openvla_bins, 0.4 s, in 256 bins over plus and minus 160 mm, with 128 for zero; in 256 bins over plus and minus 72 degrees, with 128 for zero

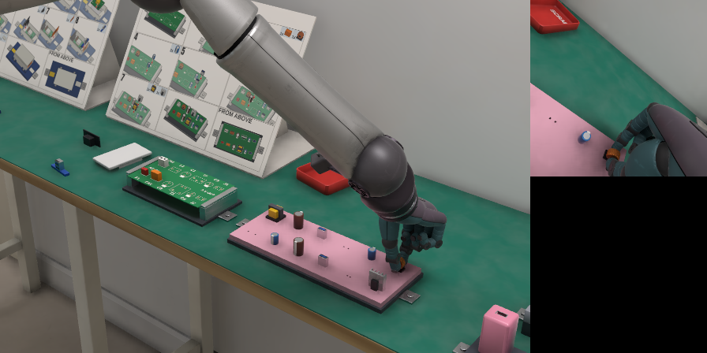R 196 122 1225, 0 88 48, 63 -37 68, 0, tips 15 36 124, 16 58 125, 7 44 74, -10 40 65, -22 39 59. Camera 726, 0 -88 -48

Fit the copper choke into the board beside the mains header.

123 109 122 128 128 128 0 129 130 128 129 126 128 128 128 126 128 128 127 128 128 127
